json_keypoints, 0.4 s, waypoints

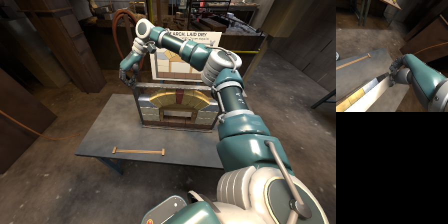R 629 -120 362, 0 0 -100, 8 100 0, 0, tips 18 64 113, 21 73 126, 4 72 125, -12 49 118, -27 74 110. Base. Camera 123 -41 682, 58 -32 -75, -48 -88 0
{"arm": {"points": [628.7, -120.3, 481.7, 627.8, -129.9, 361.7, 629.3, -110.0, 361.7], "thumb": [18.4, 64.0, 113.4], "index": [20.9, 73.3, 125.6], "middle": [3.8, 72.0, 124.9], "ring": [-11.8, 48.6, 117.9], "little": [-27.3, 74.5, 109.6]}, "base": [0.0, 0.0, 0.000]}

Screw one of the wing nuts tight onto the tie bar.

{"arm": {"points": [628.0, -118.4, 482.3, 622.1, -145.9, 362.3, 633.1, -91.2, 362.2], "thumb": [13.3, 18.7, 127.5], "index": [20.9, 72.5, 125.5], "middle": [3.8, 71.3, 124.9], "ring": [-11.6, 49.4, 118.4], "little": [-28.0, 74.0, 109.5]}, "base": [0.0, 0.1, 0.001]}
